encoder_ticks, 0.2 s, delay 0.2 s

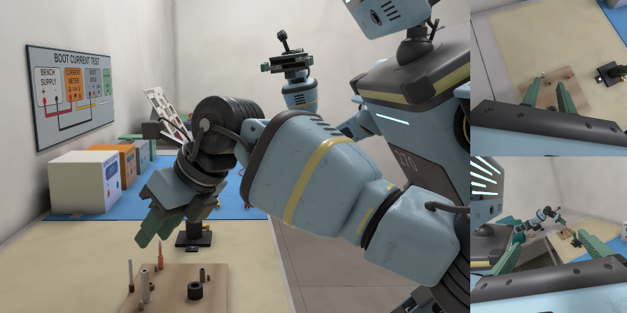R joints 64 46 30 125 -54 84 -5, 366 -285 357, 27 96 -8, 95 -28 -12, 110. L joints 93 53 -46 103 69 -75 4, 625 284 106, 53 -28 -80, -56 -82 -8, 32. Torso joints 327. Camera 512 830 336, -1 -98 -21, -100 1 0
2772,2569,2386,3470,1434,3000,1988,110,3101,2654,1521,3214,2833,1190,2090,32,327

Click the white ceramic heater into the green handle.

2772,2569,2386,3470,1434,3000,1988,110,3072,2624,1515,3160,2794,1226,2151,32,327
